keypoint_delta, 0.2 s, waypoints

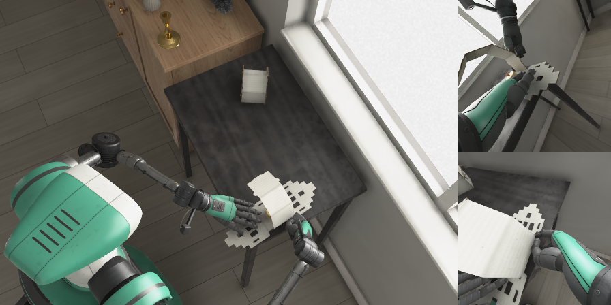R 194 1621 486, -63 72 29, 73 40 56, 0, tips 33 78 95, 32 109 121, 5 40 64, -10 38 59, -22 37 55. L 26 1671 525, 20 98 4, -96 19 20, 24, tips 55 -104 74, 27 -139 102, 6 -146 108, -18 -145 97, -40 -121 88. Base. Camera 2450, 1 91 42, 100 -2 0

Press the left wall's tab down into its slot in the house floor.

R500506501497498498497499498t500500501i497500500m500500500r500500500l500500500 L490480501503500496495502500t499500500i500496496m501505505r500499500l499498497 B500500500
